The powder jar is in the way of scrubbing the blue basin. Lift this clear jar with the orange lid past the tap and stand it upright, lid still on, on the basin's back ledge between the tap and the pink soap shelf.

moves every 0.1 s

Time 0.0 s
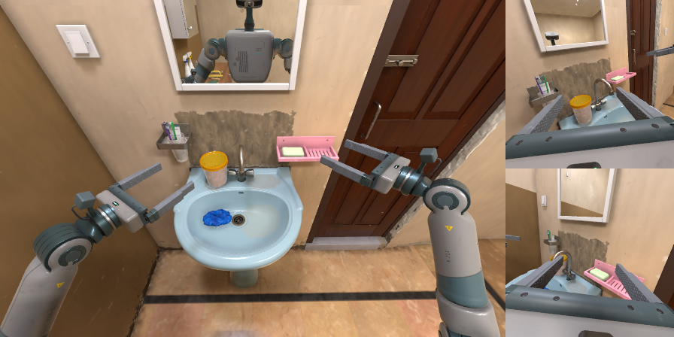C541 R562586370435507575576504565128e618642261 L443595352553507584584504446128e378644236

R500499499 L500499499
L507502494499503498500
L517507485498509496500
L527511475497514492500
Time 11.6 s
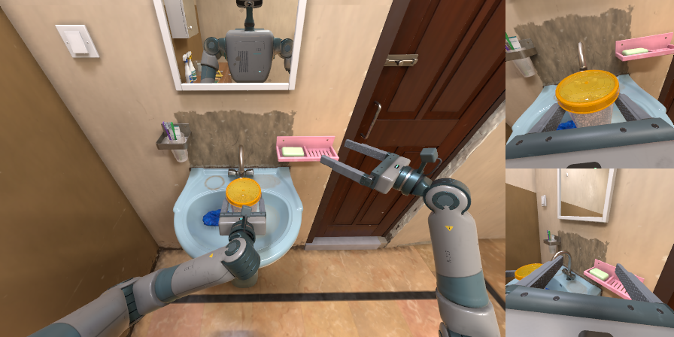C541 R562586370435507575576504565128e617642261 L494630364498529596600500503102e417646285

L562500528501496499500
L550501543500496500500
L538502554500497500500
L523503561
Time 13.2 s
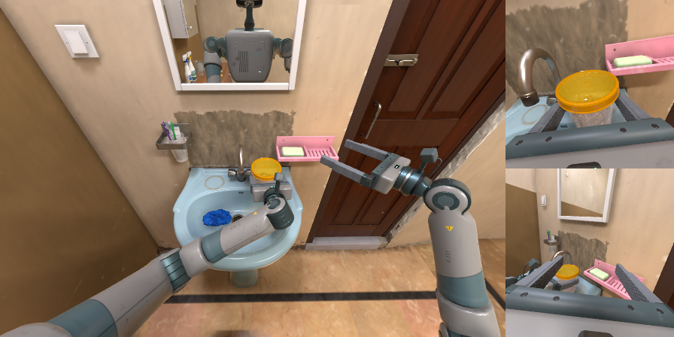C541 R562586370435507575576504565128e617642260 L512633395491529595600500509102e442638300

hold
L498501506
L497504514500499500500
L496508522
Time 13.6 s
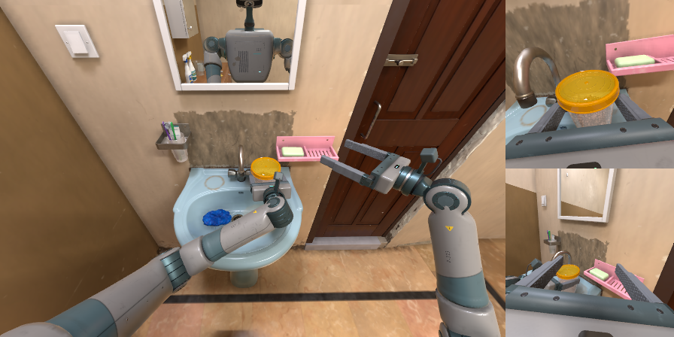C541 R562586370435507575576504565128e617642261 L512633397491529595600500510102e442638301

L496509524
L496508522
L497506519
L498505515
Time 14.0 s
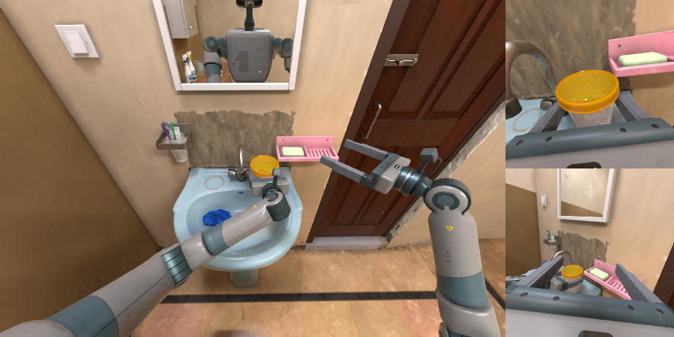C541 R562586370435507575576504565128e617642260 L511636404490529595599500510102e443636303

L498504512
L499504508
L499504505
hold
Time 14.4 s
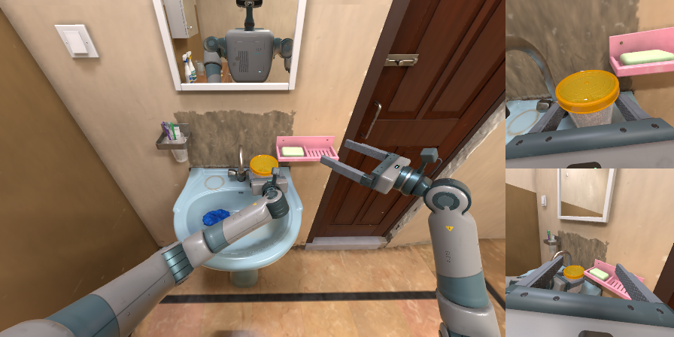C541 R562586370435507575576504565128e617642260 L511639408490529595599500510102e444635304

hold
hold
L499499499500500500500
hold
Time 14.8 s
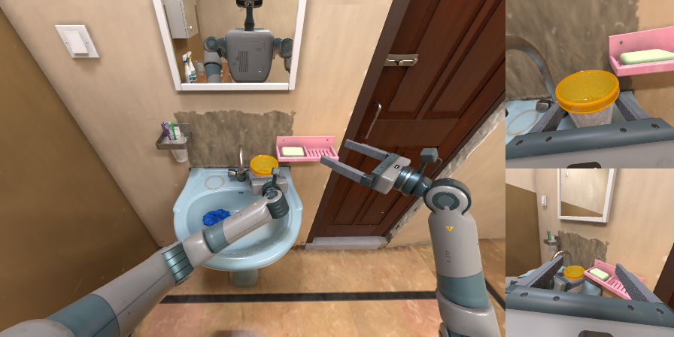C541 R562586370435507575576504565128e617642260 L511639408490529595599500510102e444635304

hold
L499500499500500500526
hold
hold
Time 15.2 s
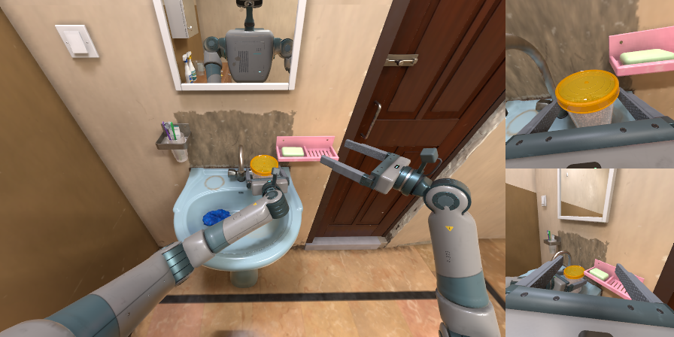C541 R562586370435507575576504565128e617642260 L511639408490529595599500510128e444635304

hold
L499497492
L501493480
L503487463
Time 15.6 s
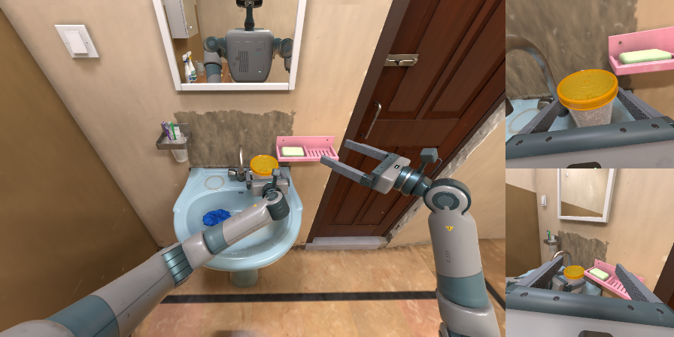C541 R562586370435507575576504565128e617642260 L511638406490529595599500510128e443635303

L505481447
L507475438
L508471435
L509471442
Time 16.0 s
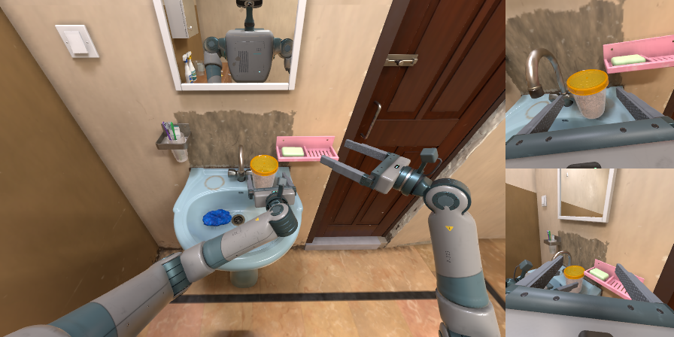C541 R562586370435507575576504565128e617642261 L513631387491529595600500510128e443640299

L507475453
L505482468
hold
hold
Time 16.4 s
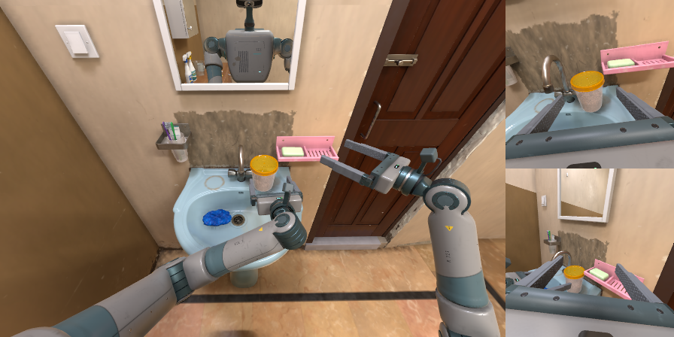C541 R562586370435507575576504565128e617642261 L515626377490529595599500510128e446641296

hold
hold
hold
hold
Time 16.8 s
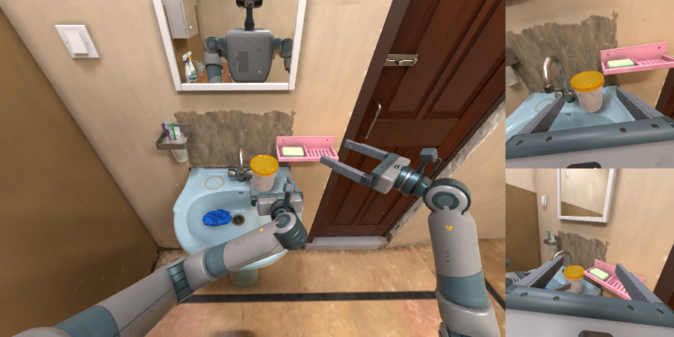C541 R562586370435507575576504565128e617642261 L515625377490529595599500510128e447641296

hold
hold
hold
hold
